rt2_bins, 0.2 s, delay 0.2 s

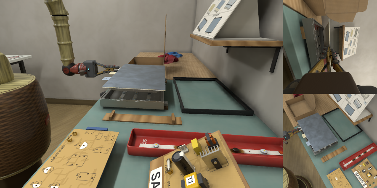R 538 195 77, 93 -36 3, -2 2 100, 0. Base. Camera 455 -744 300, 22 90 -37, 97 -23 0

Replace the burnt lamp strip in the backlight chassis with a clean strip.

0 126 128 127 128 128 128 255 128 128 128
